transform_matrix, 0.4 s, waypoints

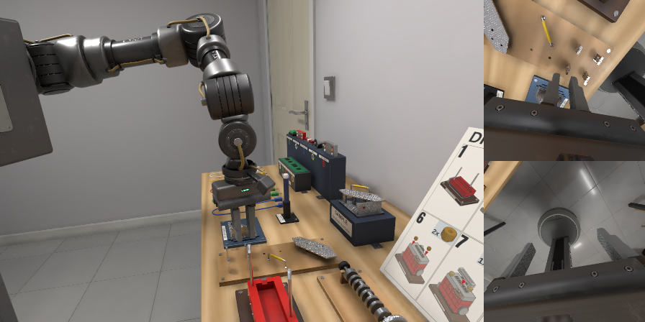R 356 -154 298, 0 0 -100, 0 -100 0, 110. L 539 240 50, 0 0 -100, -78 -62 0, 18. Base. Camera 721 -258 358, -32 91 -27, 95 31 -8
right matrix: 1.000 -0.001 0.001 0.356 -0.001 -1.000 0.001 -0.154 0.001 -0.001 -1.000 0.298; gripper: 0.110
left matrix: 0.624 -0.781 -0.004 0.539 -0.781 -0.624 -0.001 0.240 -0.002 0.004 -1.000 0.050; gripper: 0.018
base: 0.000 0.000 0.000

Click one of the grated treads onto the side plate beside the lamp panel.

right matrix: 1.000 0.000 0.001 0.355 0.000 -1.000 0.002 -0.154 0.001 -0.002 -1.000 0.298
left matrix: 0.442 -0.897 -0.005 0.541 -0.897 -0.442 0.000 0.232 -0.003 0.004 -1.000 0.048
